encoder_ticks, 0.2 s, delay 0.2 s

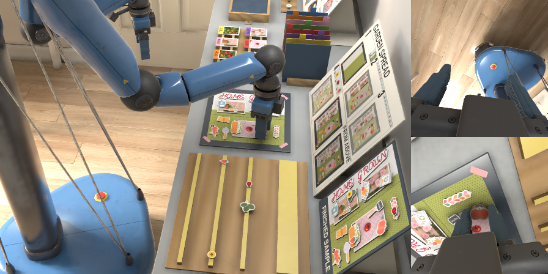R joints -4 20 80 0 -100 39, 559 -185 29, 0 0 -100, -58 -82 0, 31. L joints 19 -19 125 0 -107 -19, 301 290 36, 0 0 -100, 0 -100 0, 94. Torso joints 650. Base. Camera 168 -1175 953, 17 72 -67, 97 -23 0
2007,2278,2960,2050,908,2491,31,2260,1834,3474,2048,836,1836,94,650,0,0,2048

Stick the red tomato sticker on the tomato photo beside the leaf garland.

2008,2278,2940,2049,928,2490,46,2260,1834,3474,2048,836,1836,94,650,0,0,2048
